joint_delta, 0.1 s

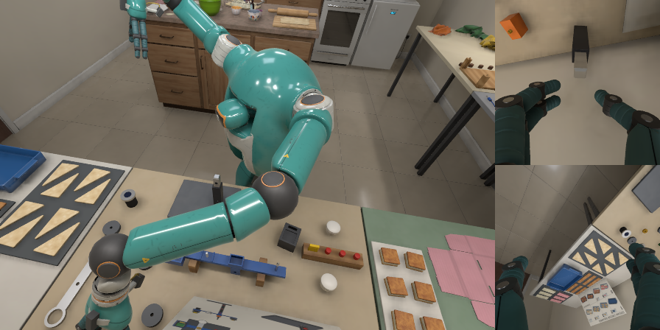R joints 115 100 -62 116 117 -107 -36, 330 -334 454, 27 -2 -96, 9 100 0, 126, tips 0 -75 146, 12 74 147, -12 74 147. L joints 90 55 -84 55 77 -65 -36, 692 398 185, 42 25 -87, -50 87 1, 44, tips 0 31 145, 12 -30 147, -12 -30 147. Torso joints 486. Base. Camera 518 600 805, -41 -55 -73, -83 56 4

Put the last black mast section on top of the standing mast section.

R500500500500500500499500 L490497499502491513509501t500500500i500500500m500500500
